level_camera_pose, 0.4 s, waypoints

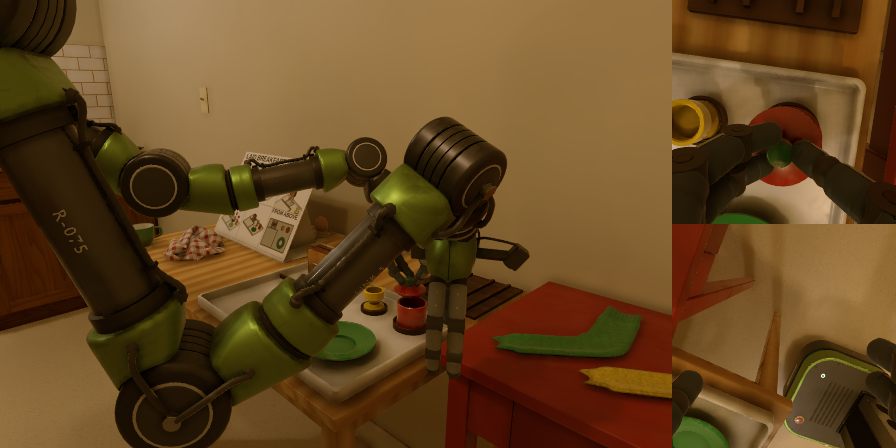R 132 289 512, 0 100 0, -27 0 -96, 106, tips 0 -62 145, 12 61 147, -12 61 146. L 135 328 806, 18 96 24, 70 5 -72, 7, tips 0 13 146, 12 -10 147, -12 -13 147. Base. Camera 1201, 0 27 96, 100 2 0
R533572378500600500473500404106t500500500i500500500m500500500 L534582452518596524570505428007t500500500i500500500m500500500 B500500500

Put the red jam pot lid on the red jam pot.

R533572378500600499474499404107t500499500 L534584452518596523570504428000t500495498i500503499m500508497
